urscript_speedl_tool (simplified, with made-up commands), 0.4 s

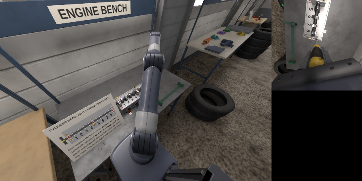R 139 452 723, 0 100 0, -92 0 38, 33. Base. Head -40 48. Camera 778, 0 74 67, 100 0 0

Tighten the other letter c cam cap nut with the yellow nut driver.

speedl(in_tool([-0.001, 0.000, -0.001, 0.00, 0.00, 0.54]), a=5)
rq_move(254)
set_base([0.000, 0.000, 0.000])
set_head([0.00, 0.00])
